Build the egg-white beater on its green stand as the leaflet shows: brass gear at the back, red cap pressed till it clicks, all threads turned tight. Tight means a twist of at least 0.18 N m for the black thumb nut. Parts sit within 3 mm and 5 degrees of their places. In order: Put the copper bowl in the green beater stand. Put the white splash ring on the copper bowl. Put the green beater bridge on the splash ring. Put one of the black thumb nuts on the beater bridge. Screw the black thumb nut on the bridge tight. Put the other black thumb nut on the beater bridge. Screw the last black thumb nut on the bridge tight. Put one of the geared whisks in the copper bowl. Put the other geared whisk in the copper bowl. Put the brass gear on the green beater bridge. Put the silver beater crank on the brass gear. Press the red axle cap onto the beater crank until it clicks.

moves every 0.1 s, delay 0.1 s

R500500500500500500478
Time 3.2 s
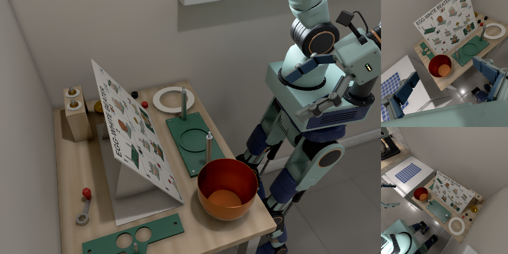C544 R554602388428569502510508599138e552520448

R498502498500499500500
R496507495500498500460
R492515489501493500460
R488523482502486500460
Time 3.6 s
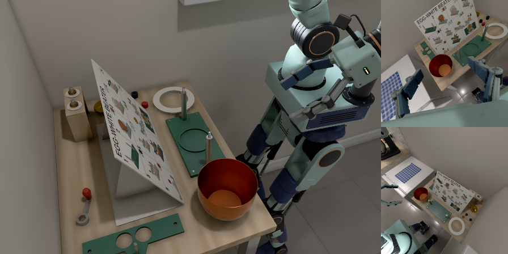C544 R552605385428569499505507600106e552520447

R484530477502482499464
R481535474502482499460
R481537473502483499500e478514488
R482537472502483499471e476517487
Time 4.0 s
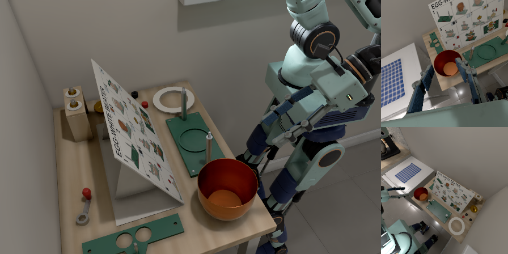C544 R544620375430570484481504598052e544524443

R482538472501483499500e475519487
R483538473501483499500e474520488
R484537474502482499500e473521491
R486534476502481499500e474521496
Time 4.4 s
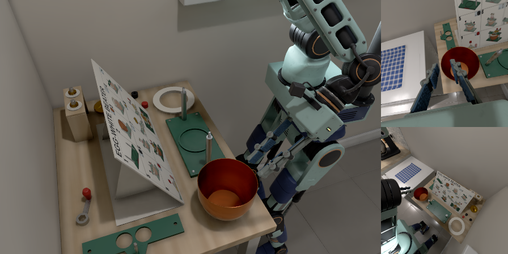C544 R536636363437571469457501590034e534533437

R489527482501484499500
R492518488500490499500
R496508494500495500500
R498503498
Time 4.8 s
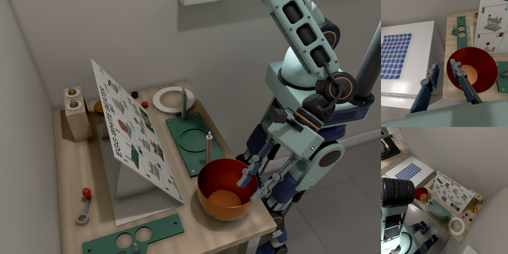C544 R533644357443572461443500582034e528539436

R500501500
hold
hold
R500502500
R500504500
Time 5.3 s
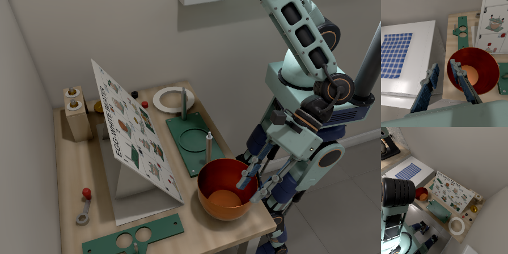C544 R533645357443572460443500582034e527539436

R500510500499500499500
R500515500
R499519501
R500521500e489517487
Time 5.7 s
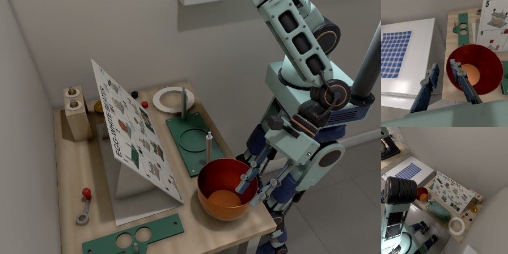C544 R532651357443572460443501582034e525543432

R500520500
R500518500499500499500
R500513500
R500509501500500500500
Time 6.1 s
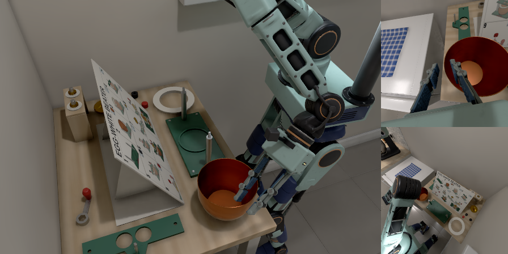C544 R532659357444572459443502582034e521549428

R500504500
hold
hold
R500500500500500500466
hold
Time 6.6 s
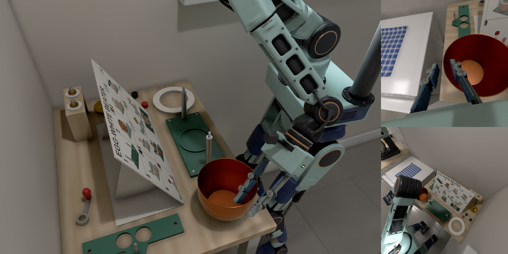C544 R532660357444572459443501582034e521550427

hold
hold
hold
hold
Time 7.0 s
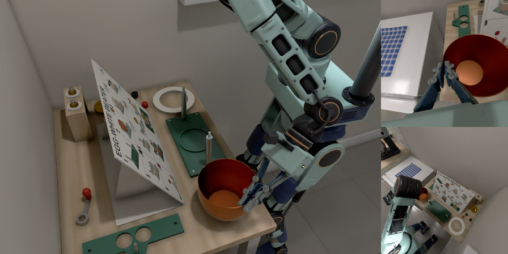C544 R532660357443572460443501582005e521550427

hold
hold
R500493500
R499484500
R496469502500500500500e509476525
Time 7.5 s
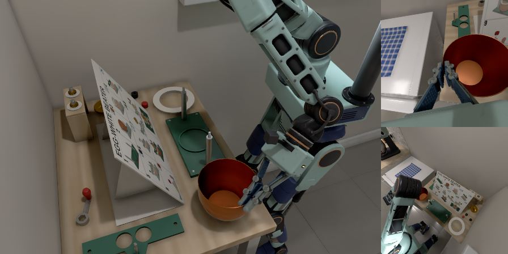C544 R532658357444572459443502582005e522547429

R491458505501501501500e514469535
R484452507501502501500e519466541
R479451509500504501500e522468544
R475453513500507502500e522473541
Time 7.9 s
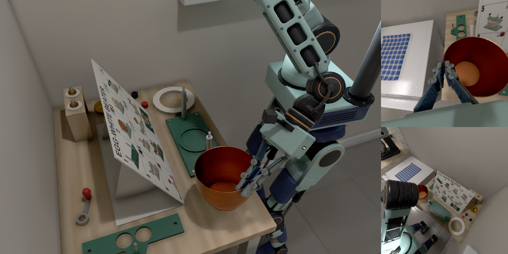C544 R527640359444573461445502584003e530534447

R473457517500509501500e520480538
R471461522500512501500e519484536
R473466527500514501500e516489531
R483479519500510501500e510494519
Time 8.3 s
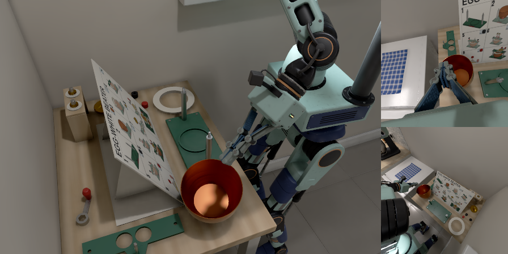C544 R516621368438572470458502591000e538527463

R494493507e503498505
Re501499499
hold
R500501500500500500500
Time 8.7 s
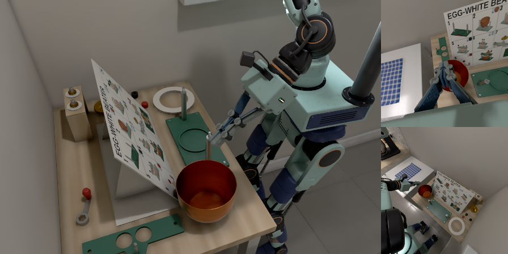C544 R513618371436572474464502593000e538526465

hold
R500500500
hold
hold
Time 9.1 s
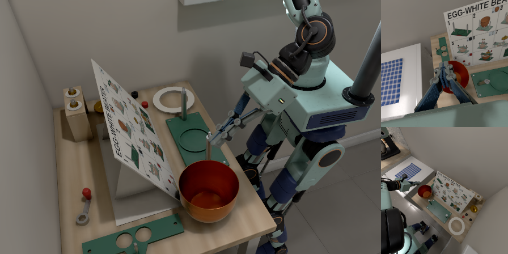C544 R513618371436572474463502593000e538526465

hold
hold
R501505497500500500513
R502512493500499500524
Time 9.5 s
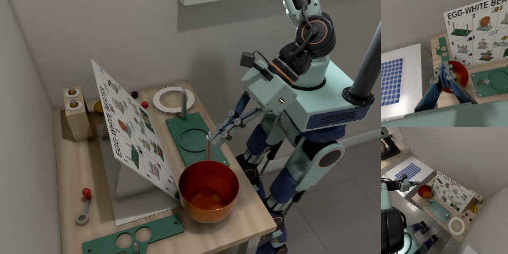C544 R513618371436572474464502593000e538526464

R504522487500497500500
R506531482500495500526
R507538478500494500500e479518465
R508540476500494500500e474525462
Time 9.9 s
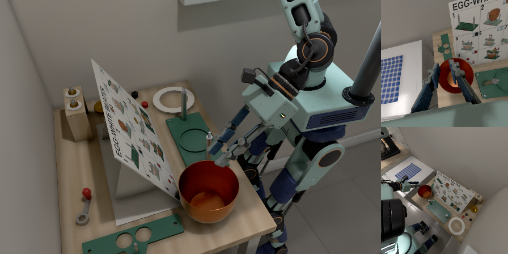C544 R515629365437572471459501591034e533530452

R508539478500495500500e476527463
R507535481500495500500e481525468
R505525486e487519478
R503515491
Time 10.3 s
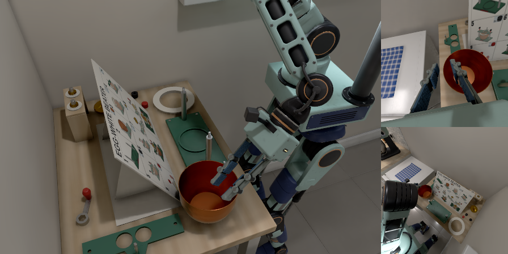C544 R518645356439572467453500588034e525541437

R502507496
hold
hold
hold
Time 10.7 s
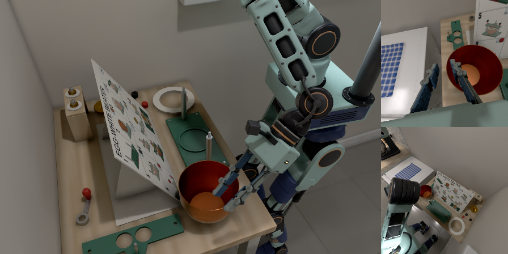C544 R518648354439572466452501588034e524543436

hold
R500504500
R500509501
R500516501
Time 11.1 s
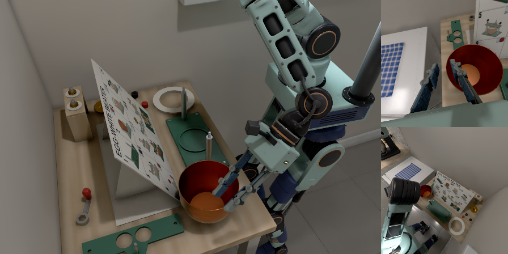C544 R518650354439572466452501588034e523544435

R500520501
R500520500
R500517500500499499500e491514495
R500512500
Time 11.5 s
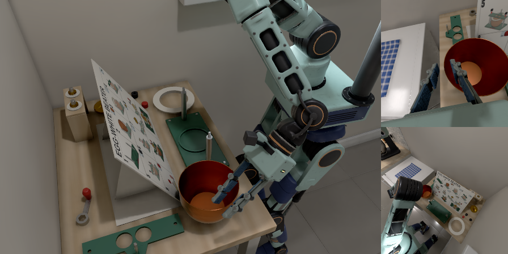C544 R518658355439572466452501588034e520549431

R500507501
R500503500
R500501500
hold
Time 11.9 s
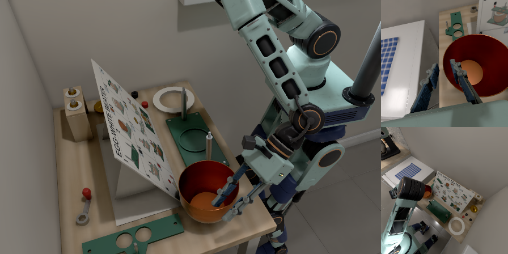C544 R518660355440572466452501587034e519551430

R500500500500500500466
hold
R500500500
hold
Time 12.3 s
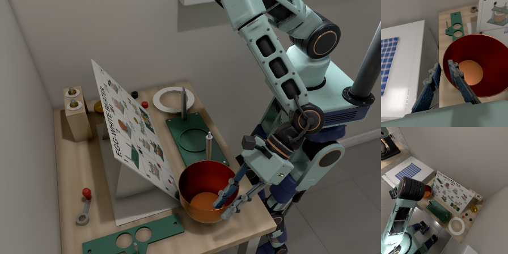C544 R518660355440572466452501587010e519551430

hold
hold
hold
hold
R500497500
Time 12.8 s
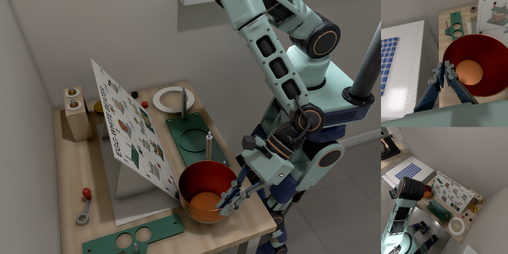C544 R518660355440572466452501588005e519551430

R500493500
R500487500
R500484500
R501485500
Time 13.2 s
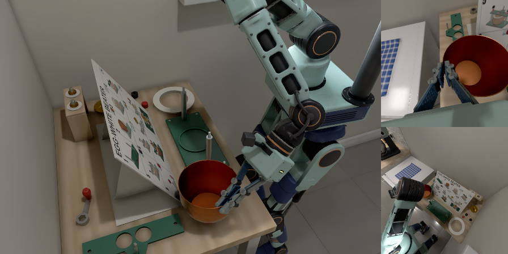C544 R518655355441573465452502587005e521547433

R500489500
R500494501
hold
R501499500501500501500
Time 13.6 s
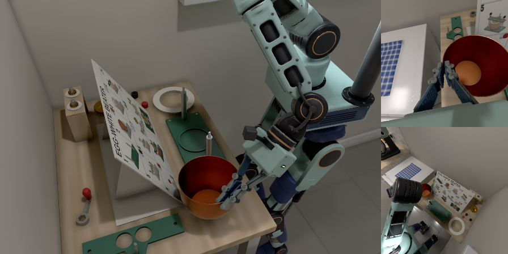C544 R518653355440572465452502587005e522545434

hold
R500499500
R500499501501500501500
hold
R500495500
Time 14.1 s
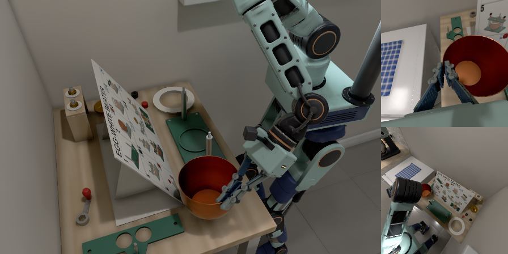C544 R518653355440572466452501587005e522545434

R500489500e502496505
R496482504501501501500e504490513
R489474510501503501500e509482521
R480470517501506501500e513477528
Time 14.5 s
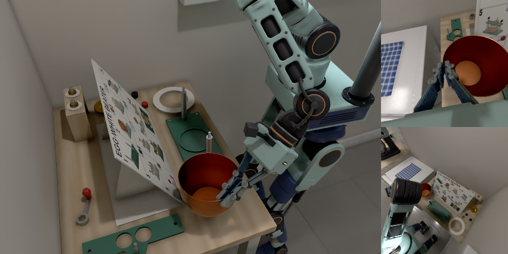C544 R517647356439572467453501588005e524541440

R473470523501509501500
R468472528501511502500
R466475532502512502500
R466479535502513502500e512486526
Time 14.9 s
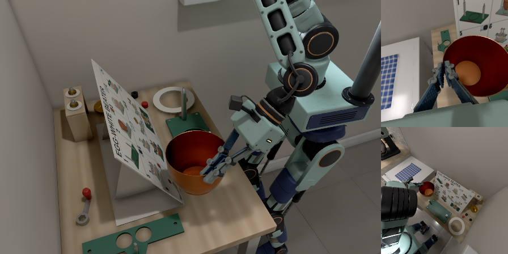C544 R505635366435572476465500594005e531532453

R467484538501513501500e509490526
R470491541501513501500e509492523
R473497544502513501500e509494518
R480506545502514501500e505497512
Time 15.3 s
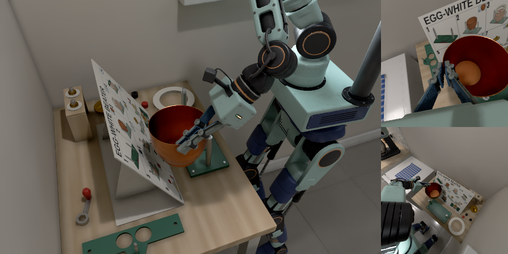C544 R491630383432572489484500599005e535528464

R487514546502515501500e500500506
R496522545503515501500e494504500
R504528542503516500500
R512530536502516500500
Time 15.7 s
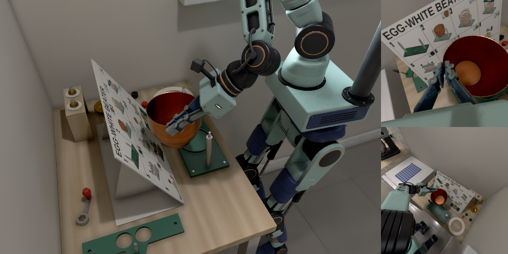C544 R487637403431572505506498600005e533530465

R519530529502517500500
R520524521502515500500
R516516511502509499500e485513486
R510508505501505499500
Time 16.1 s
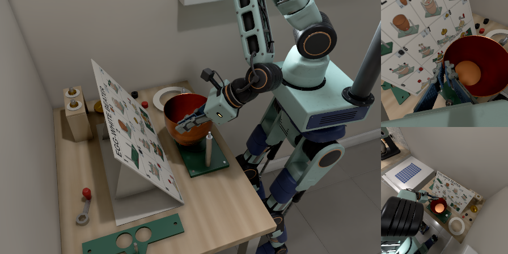C544 R494649414433571521528497596005e526536458

hold
hold
R500499500502500499500
hold
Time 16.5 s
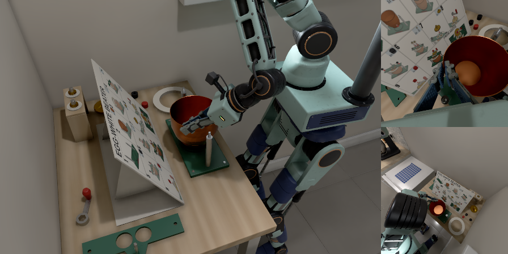C544 R496651415435572523531497595005e525537457

hold
R501500500
R501502501
R501505501
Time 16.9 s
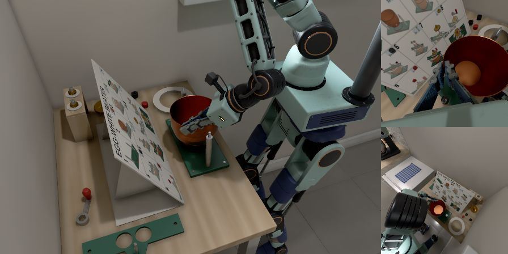C544 R496651415435572524531496595005e524537457

R501506500
R501507500502500499500
R500506500
R500505500
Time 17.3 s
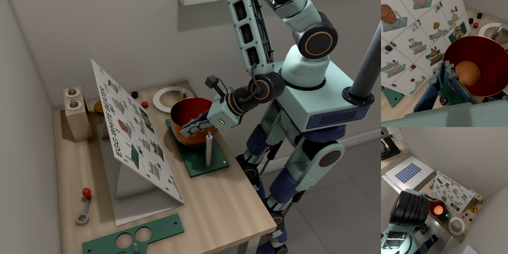C544 R496654415435572524531495595005e522540455

R501504500
R501503500
R501502500
hold
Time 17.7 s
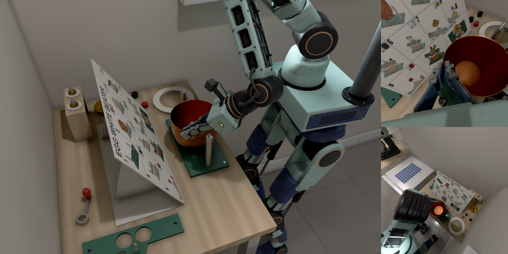C544 R496656415435572524531495595005e521541454

hold
R500501501500500500516
hold
R500501500500500500500
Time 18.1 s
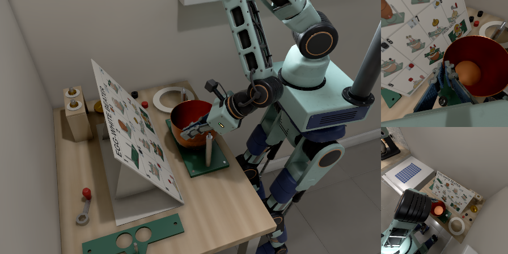C544 R496657415435572524531496595011e521541454

R500500499
hold
hold
hold
R500494500
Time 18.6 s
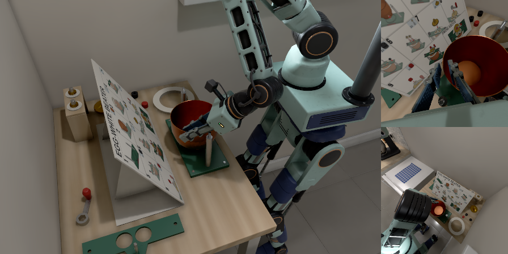C544 R496657415435572524531496595022e521541454

R500487500
R500480502
R499476505500502500505e518482516
R498477517499506500500e519482521
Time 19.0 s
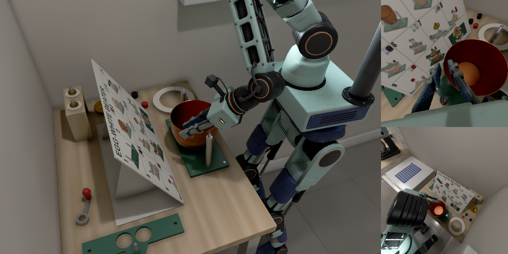C544 R496650415435572524531496595022e527535458

R496481530499511499510e521482524
R494483540498515499500e524483526
R493484546498517499505e527483528
R493485548499516499500e529484526
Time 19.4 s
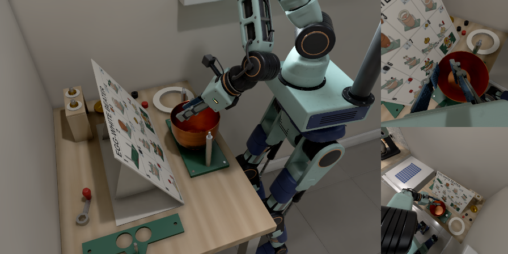C544 R494642429441574533547498588034e538527470

R493486549499515499505e530486523
R493489550498516500500e528489521
R494494551498516500505e522493519
R496503549499515499500e512499517
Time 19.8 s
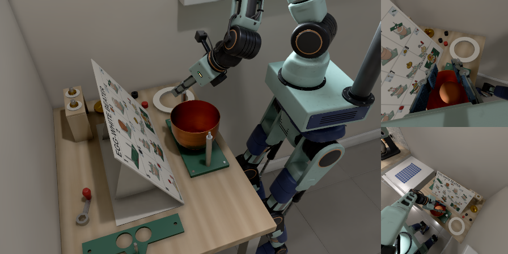C544 R491636451451576544566500575043e550522480

R498511549499516499500e502504517
R501520547499516499500e492509517
R503526543498516499500e485513518
R506531538498515500500e480517519
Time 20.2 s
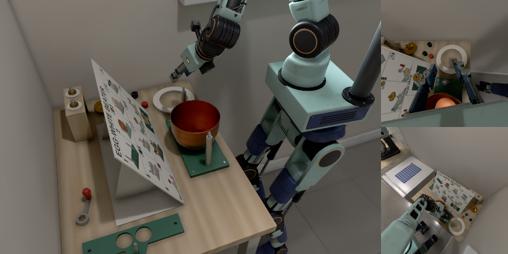C544 R490643472464578552582500557046e548525488

R509534535499514500503e477520520
R511537532499513499500e476524520
R511538528499510499500e477526520
R510539523499507500500e476528518
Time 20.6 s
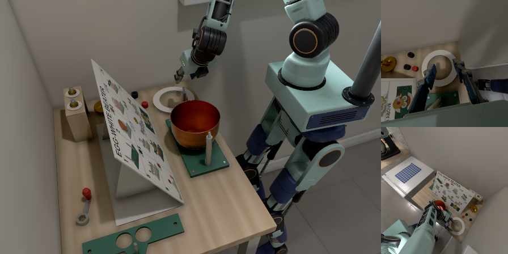C544 R494658487476580556592500539049e538536497

R508538517500504500500e476528515
R504529510500502500500e481523510
R501518504
R500508501
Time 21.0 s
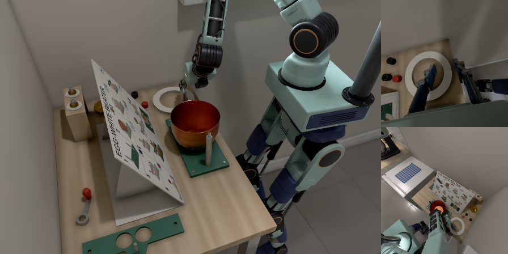C544 R497672493480580557594500534049e530545501

hold
hold
R501508500
R502516501
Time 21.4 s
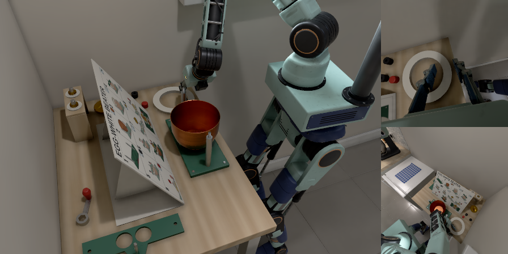C544 R497674494480580557594500534049e528547502

R501517501
R500513500
R500507500
hold
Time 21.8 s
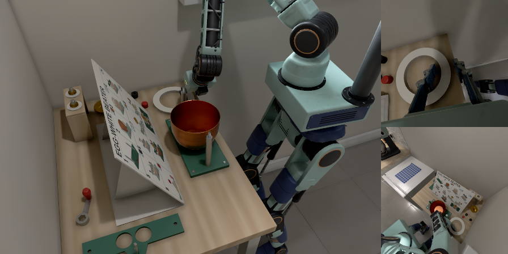C544 R497680494480580557594500534049e524552502

R500500500
R500500500499500500460
R500500500500500500460
R500500500500500500460
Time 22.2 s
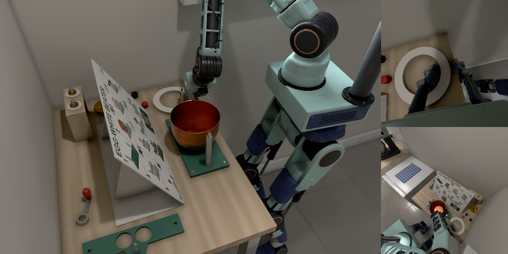C544 R497681494480580557594500534042e524552502

R500500499500500500460
R500500500500500500470
hold
hold
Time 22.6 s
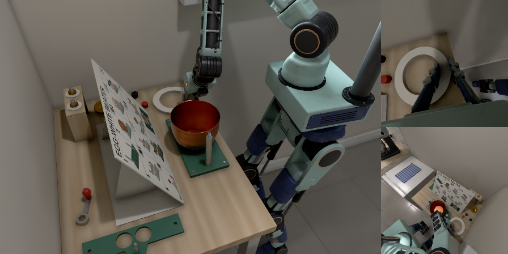C544 R497681494480580557594500534025e524552502

hold
R500493500e505495502
R503486500500502500500e510489501
R513483501500508500500
R523484501500515500500
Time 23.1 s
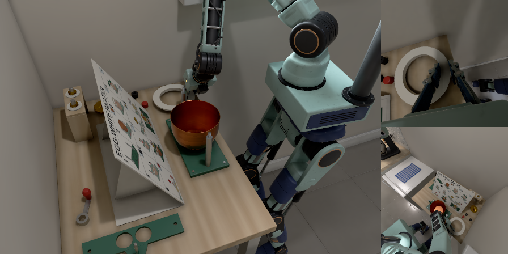C544 R500676494483580557596500529025e528548502

R529485500500522500500
R531486498500527500500e505493498
R531488497501529500500e503497500
R528489495501529500500e503497500
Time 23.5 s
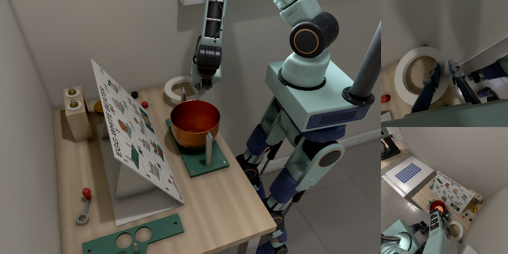C544 R512670493504580560600500493025e530544501

R527489492500529499500e505496501
R525488491500529499500e506495502
R524487489500529500500e507495503
R522487486500529500500e508495503
